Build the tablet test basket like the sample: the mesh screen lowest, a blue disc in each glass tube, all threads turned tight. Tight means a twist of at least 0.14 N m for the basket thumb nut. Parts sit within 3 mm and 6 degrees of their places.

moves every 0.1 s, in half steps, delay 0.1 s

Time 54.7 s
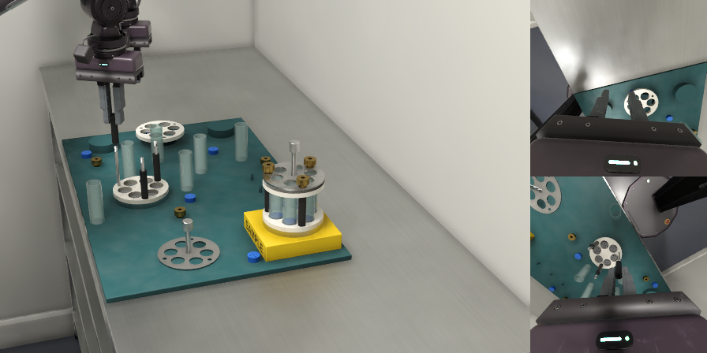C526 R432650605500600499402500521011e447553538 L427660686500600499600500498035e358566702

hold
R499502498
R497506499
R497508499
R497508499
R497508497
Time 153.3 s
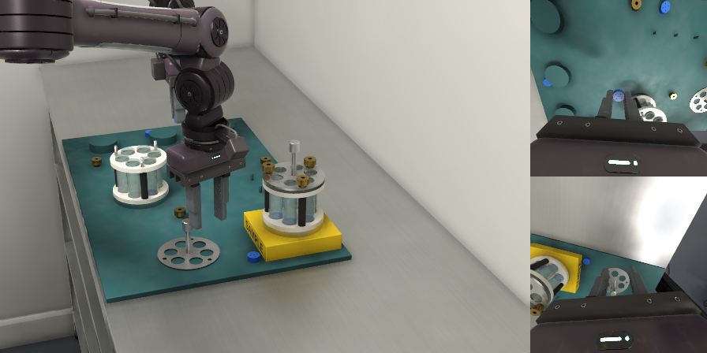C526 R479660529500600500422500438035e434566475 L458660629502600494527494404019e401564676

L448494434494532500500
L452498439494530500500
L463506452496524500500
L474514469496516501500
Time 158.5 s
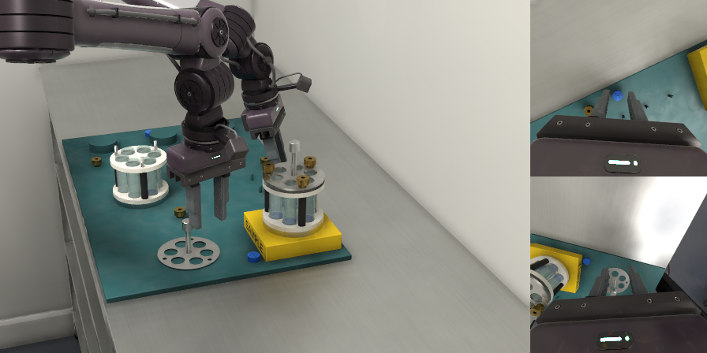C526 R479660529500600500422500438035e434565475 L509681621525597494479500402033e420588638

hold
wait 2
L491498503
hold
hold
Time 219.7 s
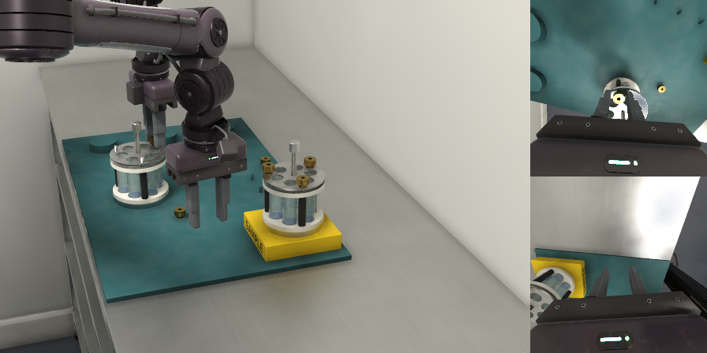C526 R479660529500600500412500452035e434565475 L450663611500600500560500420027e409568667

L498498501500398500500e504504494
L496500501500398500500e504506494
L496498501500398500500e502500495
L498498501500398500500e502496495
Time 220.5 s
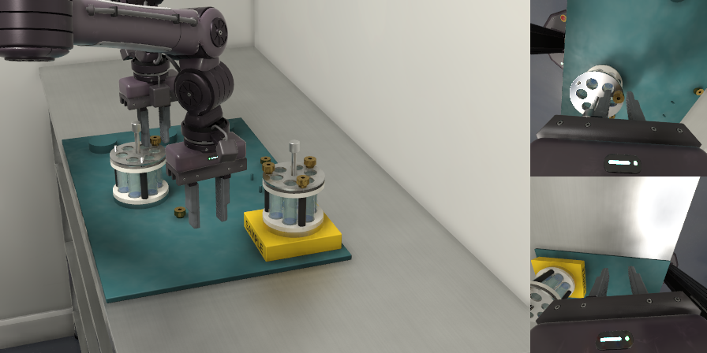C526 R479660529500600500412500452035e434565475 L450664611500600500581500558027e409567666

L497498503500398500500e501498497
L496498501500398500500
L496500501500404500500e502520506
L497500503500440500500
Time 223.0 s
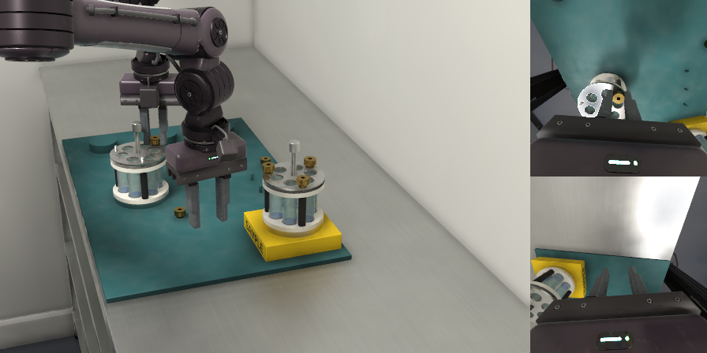C526 R479660529500600500412500452035e434565475 L450664611500600500597500477019e408555660

L496498501500610500500e497470474
L496498501500610500500
L496498501500608500500e499484481
L496498501500608500500
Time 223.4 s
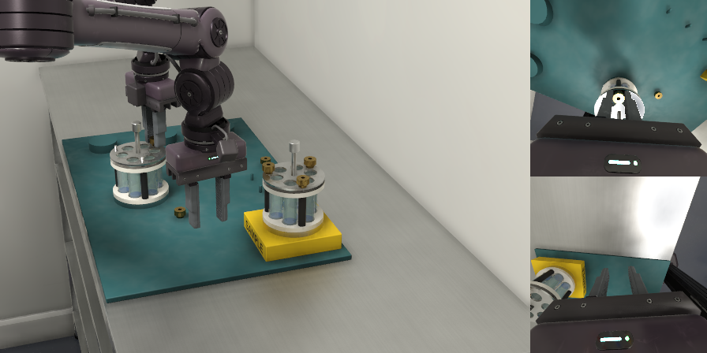C526 R479660529500600500412500452035e434565475 L450664611500600500549500413019e407550656

L496500501500608500500e502500495
L496500501500608500500e504506499
L496500501500610500500e504504499
L496500501500610500500e503506501
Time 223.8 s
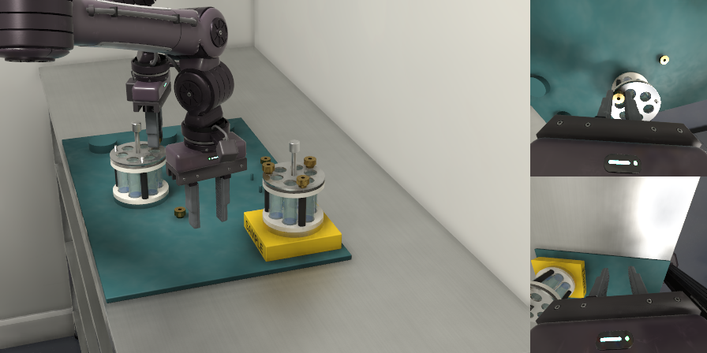C526 R479660529500600500412500452035e434565475 L450664611500600500479500402019e406549655

L496500501500608500500e502504499
L496500501500608500500e503502497
L496500501500610500500e503502497
L496500501500610500500e503504497
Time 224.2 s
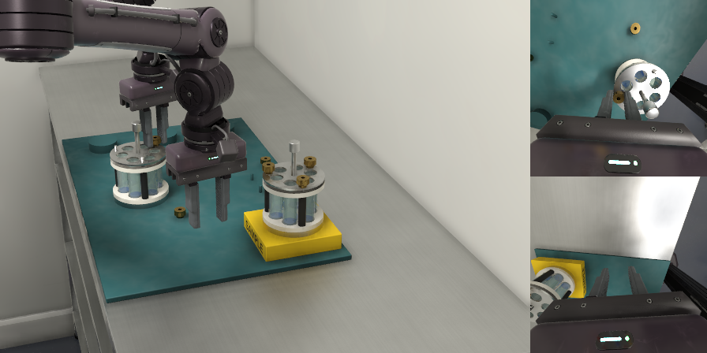C526 R479660529500600500412500452035e434565475 L450664611500600500414500449019e406549655

L496500501500608500500e502504499
L496500501500608500500e504504499
L496500501500610500500e502500495
L496500501500610500500
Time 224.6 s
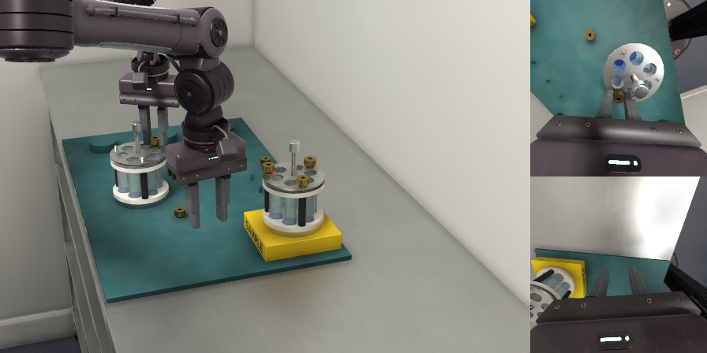C526 R479660529500600500412500452035e434565475 L450664611500600500408500539019e406549655

L496500501500602500510
L496498501500562500508
L497498503500522500500
hold
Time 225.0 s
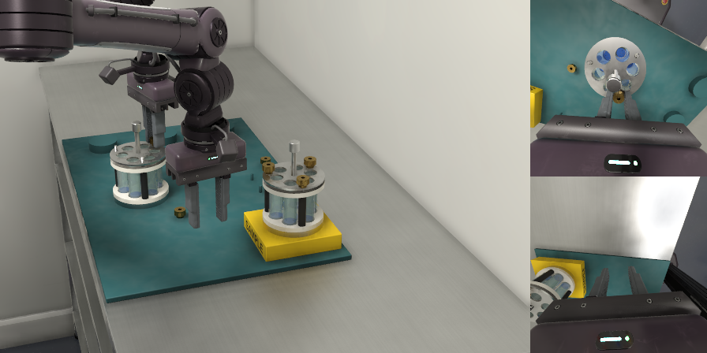C526 R479660529500600500412500452035e434565475 L450664611500600500444500583019e406546652

hold
L498498501
hold
hold
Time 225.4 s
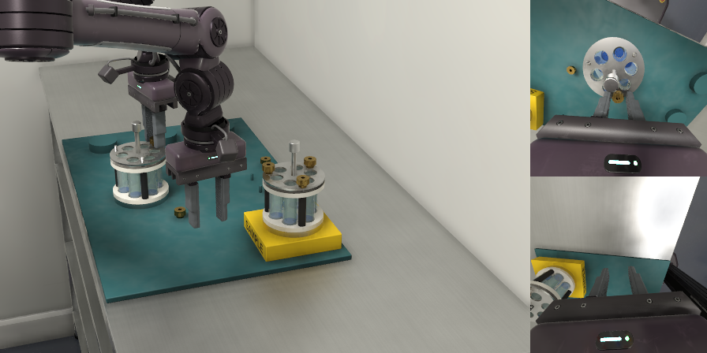C526 R479660529500600500412500452035e434565475 L450664611500600500445500584027e406546652

hold
hold
L496498501500454500500
L496498501500408500500
L497500503500392500500
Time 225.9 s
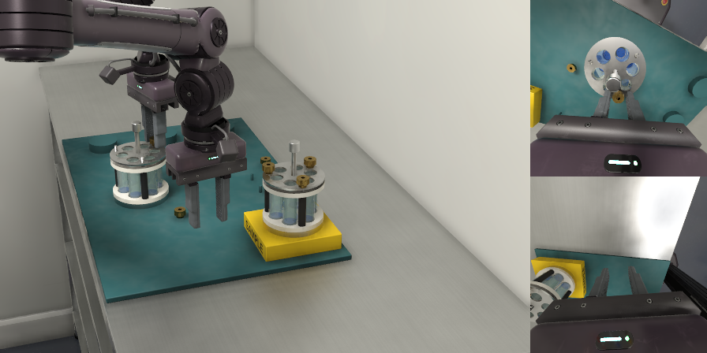C526 R479660529500600500412500452035e434565475 L450664611500600500434500575027e406547653

L499500503500392500500
L498500501500392500500
L496498501500390500500
L496498501500390500500e506528515
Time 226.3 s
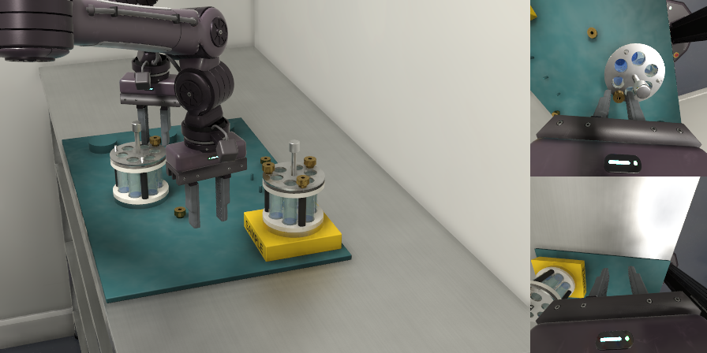C526 R479660529500600500412500452035e434565475 L450664611500600500400500493027e407555660

L496500501500392500500
L498500501502392499500
L498498501500392500500
L496498501499392498500
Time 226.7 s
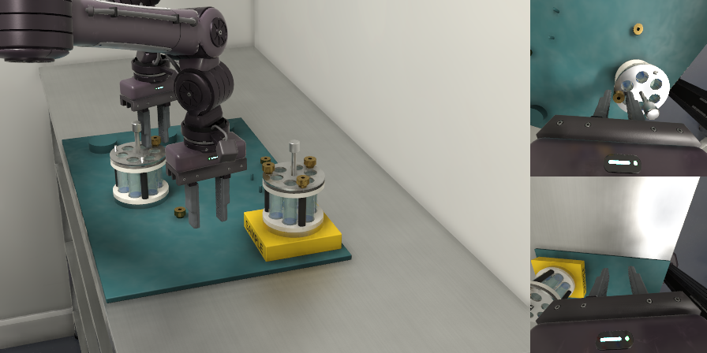C526 R479660529500600500412500452035e434565475 L450664611500600500430500428027e408560663

L496500501500390500500e505528509
L496500500500390500500
L498498501500392500500
L496498501500392500500e503512501
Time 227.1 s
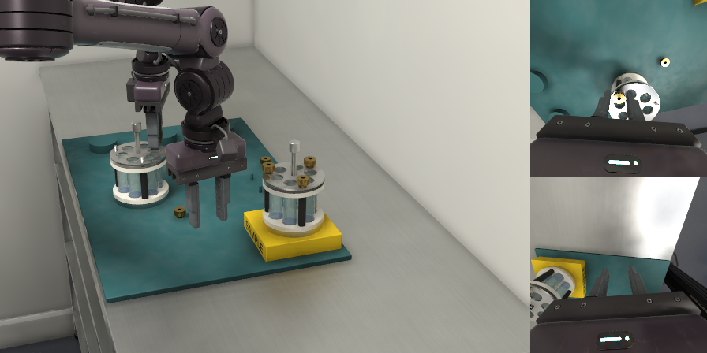C526 R479660529500600500412500452035e434565475 L450664611500600500516500401027e409568667

L496498501500390500500e502500495
L498498501500392500500e502498495
L496500501500392500500e503504497
L496500501500392500500e502500495
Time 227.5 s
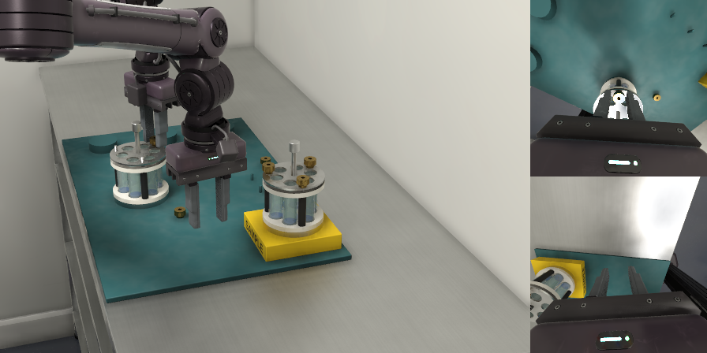C526 R479660529500600500412500452035e434565475 L450664611500600500583500445027e409567667

L496500501500390500500e502500495
L498498501500390500500e503506497
L498498501500392500500e503502497
L496498501500392500500e503504497
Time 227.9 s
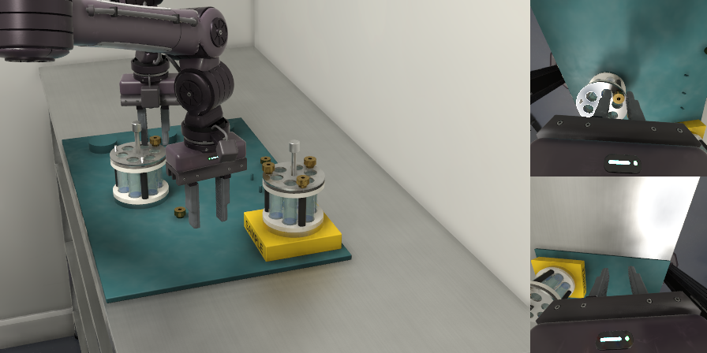C526 R479660529500600500412500452035e434565475 L450664611500600500597500524027e409567667

L496498501500390500500e502500495
L496500501500390500500e501500497
L498498501500392500500e502498495
L496498501500392500500
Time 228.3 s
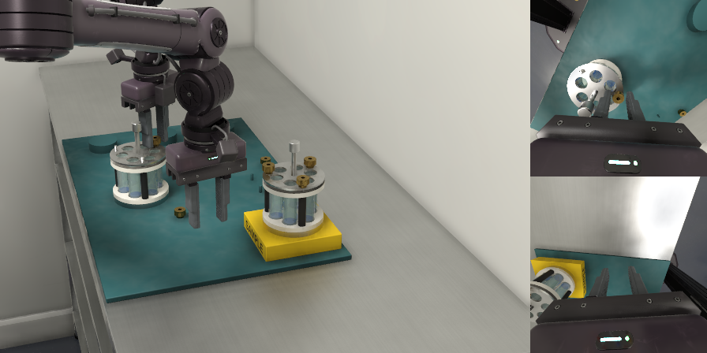C526 R479660529500600500412500452035e434565475 L450664611500600500548500588027e409567666

L496498501500398500500e503520503
L497500503500436500500
hold
hold
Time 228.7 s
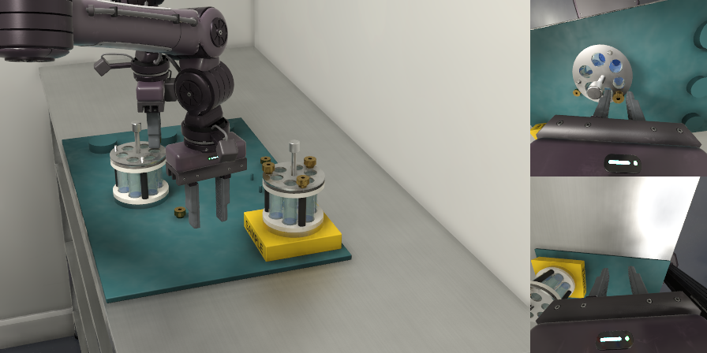C526 R479660529500600500412500452035e434565475 L450664611500600500491500600027e409570667

L497498499500500500473
hold
hold
hold
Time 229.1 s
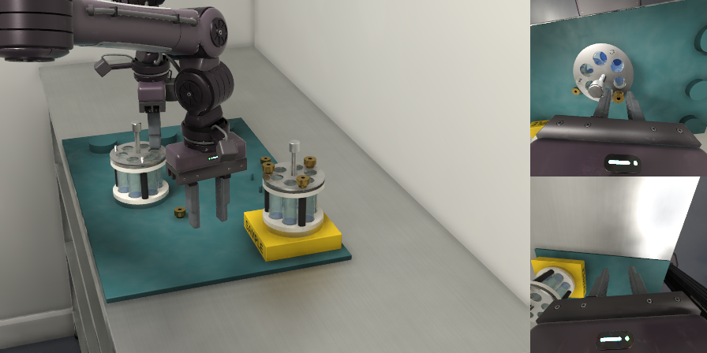C526 R479660529500600500412500452035e434565475 L450664611500600500490500600027e409570667

L497500503
hold
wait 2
L497500503499546498500
L496500501499592498500e499478492
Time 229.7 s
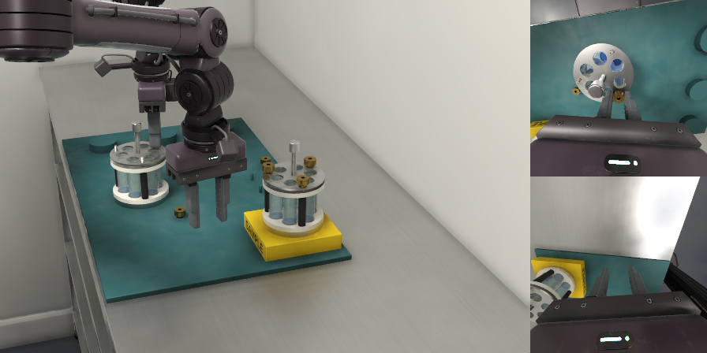C526 R479660529500600500412500452035e434565475 L450664611500600500491500600019e409570667

L496500501500608500500
L497500503500610500500e500470483
L497500503500610500500
L497500503500608500500
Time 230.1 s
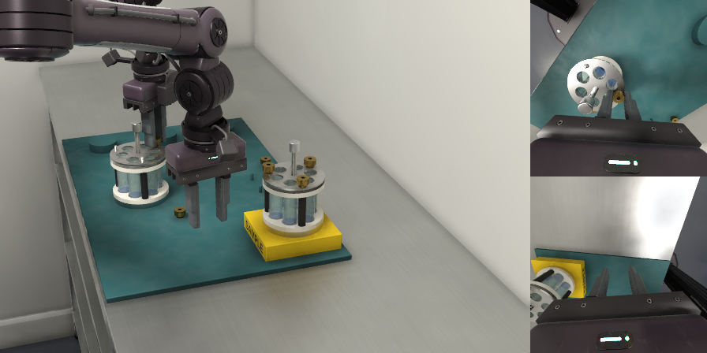C526 R479660529500600500412500452035e434565475 L450664611500600500569500572019e408563665

L497500503500608500500
L497500503500610500500e499470479
L497500503500610500500
L497500503500608500500
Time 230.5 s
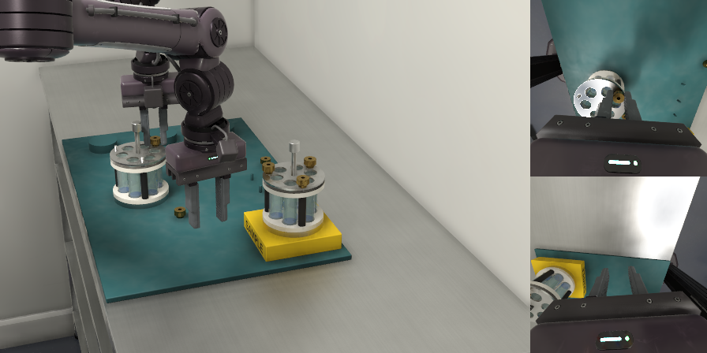C526 R479660529500600500412500452035e434565476 L450664611500600500600500508019e408558662

L497500503500608500500e498472473
L497500503500610500500
L497500503500608500500
L497500503502608499500e500488483
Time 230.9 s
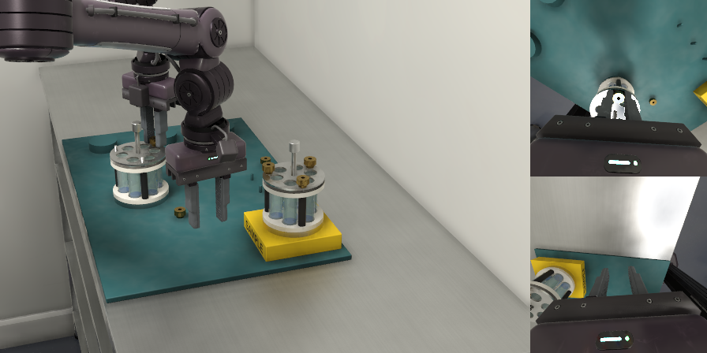C526 R479660529500600500412500452035e434565476 L450664611500600499573500432019e407552658

L497500503500608500500
L497500503500608500500e504498492
L497500503499610498500e504506499
L497500503499608498500e503502497
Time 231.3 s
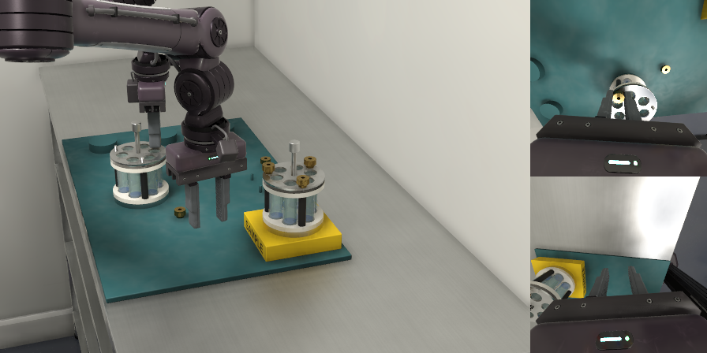C526 R479660529500600500412500452035e434565476 L450664611500600500500500400019e407549655

L497500503500610500500e503504497
L497500503500610500500e504508500
L496500501500608500500e503502497
L496500501500608500500e503502497
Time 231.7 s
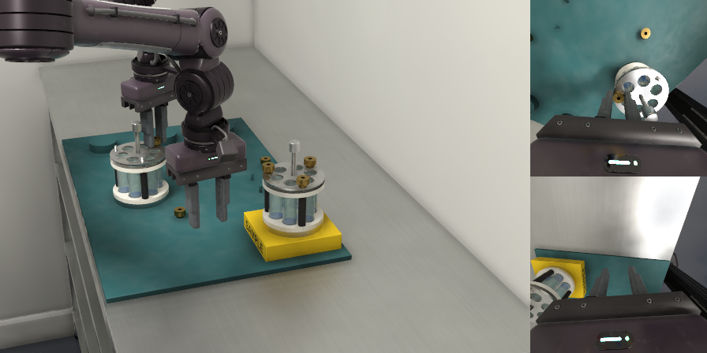C526 R479660529500600500412500452035e434565476 L450664611500600500426500433019e407549655

L496500501500610500500e502500495
L496500501500610500500e502502495
L496500501500608500500e503506501
L496500501500608500500
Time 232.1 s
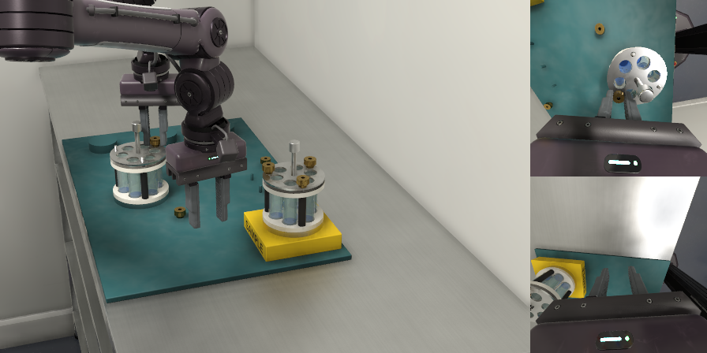C526 R479660529500600500412500452035e434565475 L450664611500600500402500519019e407549655

L496500501500610500500
L496500501500602500510
L496500501500564500508
hold
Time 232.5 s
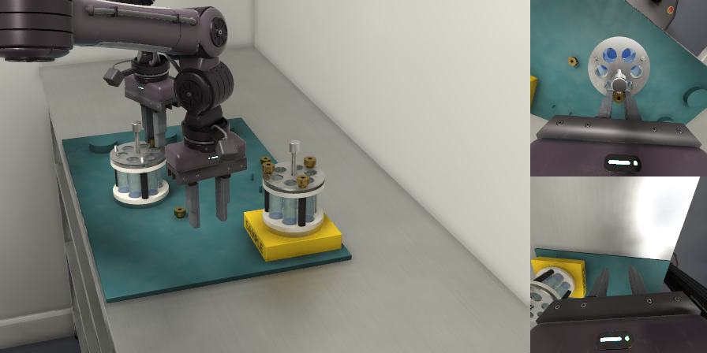C526 R479660529500600500412500452035e434565475 L450664611500600500437500578019e406546651

hold
hold
hold
L498498501
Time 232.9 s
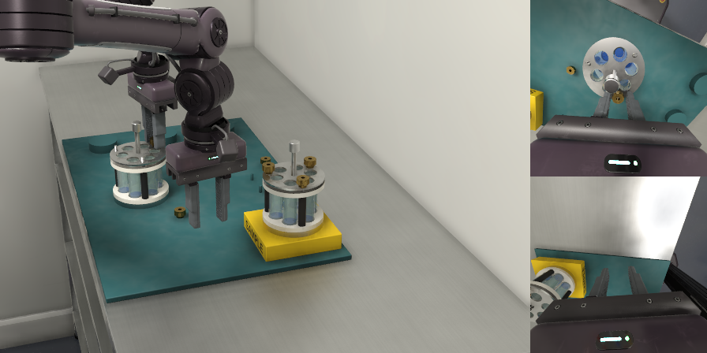C526 R479660529500600500412500452035e434565475 L450664611500600500445500584027e406545651

hold
hold
R492498518500494500497 L496482501
R485498535500486500500 L496466508500498500508
R479498559498478501500 L487466535500488500500
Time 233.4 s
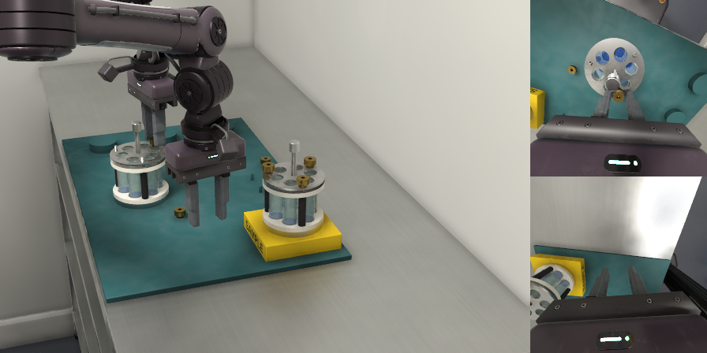C526 R478660532500600500415500448035e436564477 L450660611500600500444500583027e404543651

R473500578500472500500 L479476563500476500500
R472502591500468500500 L474488584498470501500
R471504596500466500500e538486569 L470498592498466501500
R469508595500466500500e537486576 L468500593500464500500e462520582
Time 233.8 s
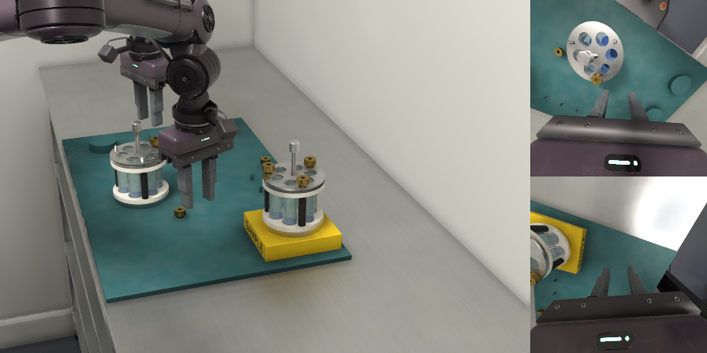C526 R474661548500600500427499432032e441563486 L446657625500600500430500572035e398541660

R468514593502466499500e534492579 L467498591502464499500e457542597
R470520592502466499500 L467500591500466500500e451554597
R471528590500468500500 L468500593500466500500e444558591
R473540582500470500500 L470500592500464500500e442558579
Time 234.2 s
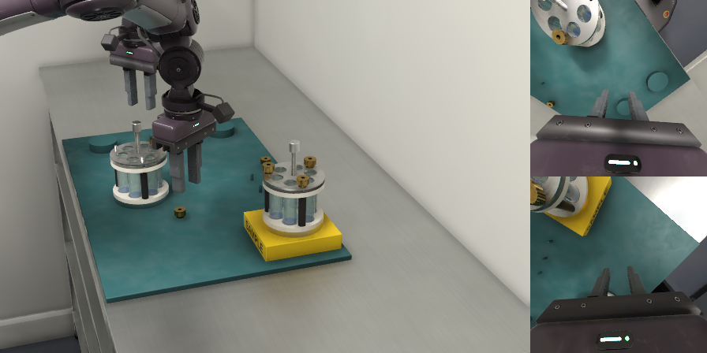C526 R467664569500600500447500415032e448560503 L439658645500600499414501550035e387548681

R477550570502474499500 L470500592500464500500e440552563
R485552546502482499500 L470498592503464501500e440544550
R492548524502492499500 L469498588503464501500
R496536508502496499500 L472498585502466499500
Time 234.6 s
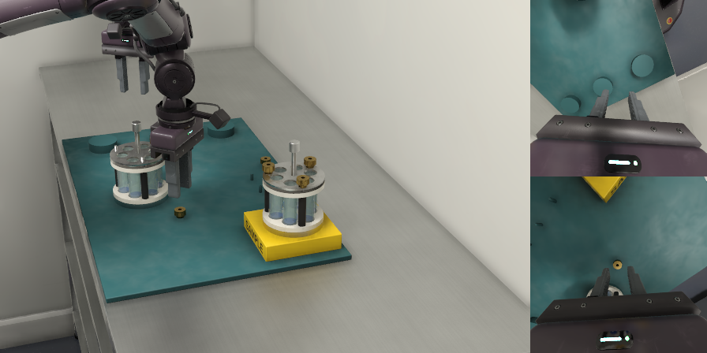C526 R463677583500600500462500407032e453567520 L432658669500600499402500521035e369561698

R497522499 L474498580500468500500
R499510496500500500500 L476500568500472500500
L480502556503478501500
L487508535503486501500
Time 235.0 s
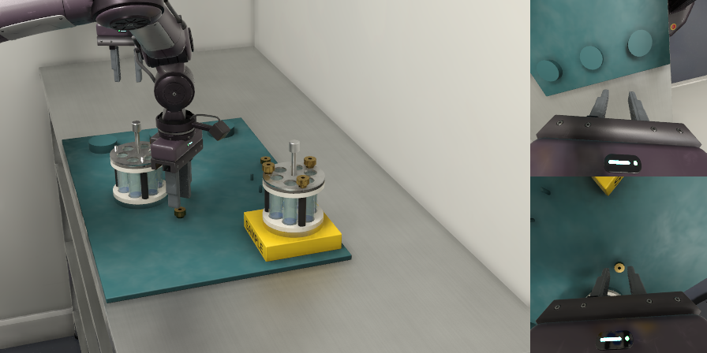C526 R463680583500600500463500407032e454569522 L427658683500600499400500502035e360564701

L495512515500494500500
L497506503500498500500
hold
L499498496
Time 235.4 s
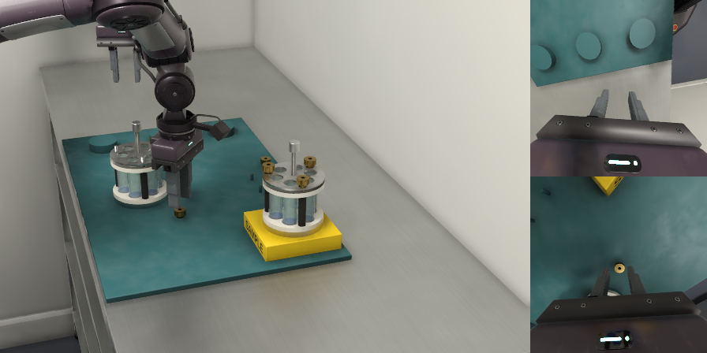C526 R463680583500600500463500407032e454569522 L426660687500600500400500497035e358566702

hold
hold
hold
R499500496 L500498496
L502496493
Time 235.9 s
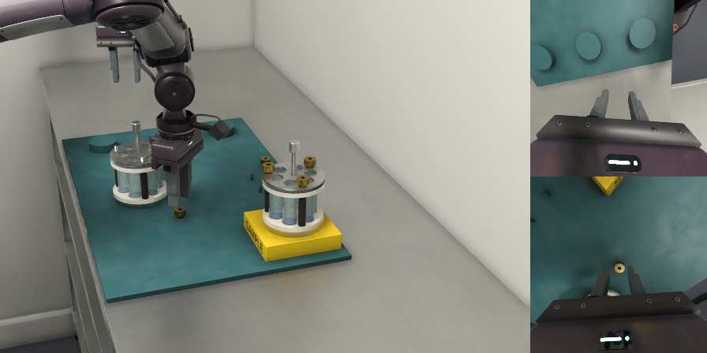C526 R463680583500600500463500407032e454569522 L426660687500600500400500497035e358566702

R498500494 L500496494
L498498494
hold
R499498498
R499502498
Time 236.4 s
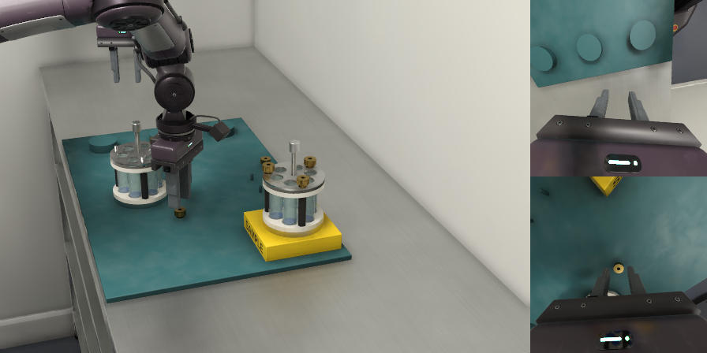C526 R463680583500600500463500407032e454569521 L426660686500600500400500497035e358565702

R499514498
R497524499
R497526497
R497522497
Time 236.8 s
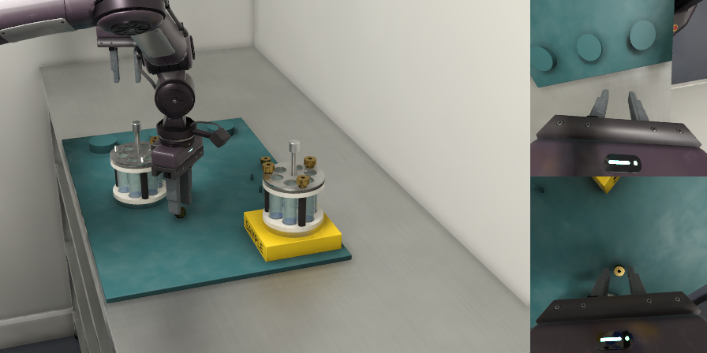C526 R463685583500600500463500407032e454572522 L426660686500600500400500497035e358565702

R499514498
R499508498
hold
hold
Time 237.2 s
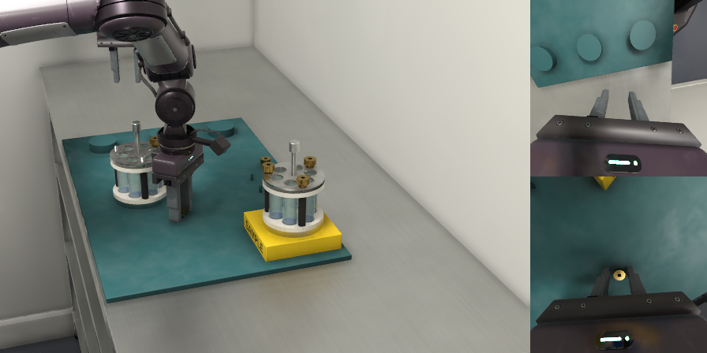C526 R463687583500600500463500407032e455573523 L426660686500600500400500497035e358565702

R499498496500500500468
hold
hold
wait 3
R497494499
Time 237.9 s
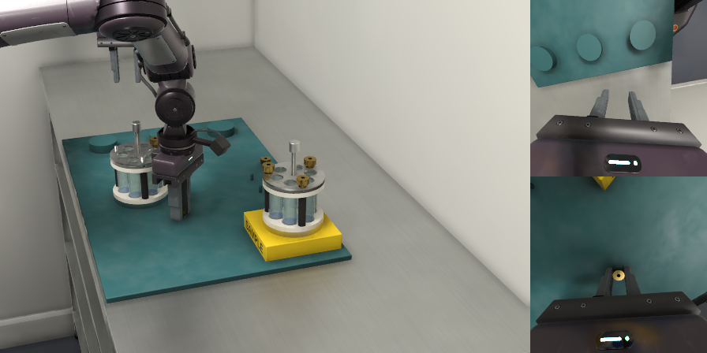C526 R463687583500600500463499407020e455573523 L426660686500600500400500497035e358565702

R497480499
R497460499
R496436500
R494416500500498500500e489452487
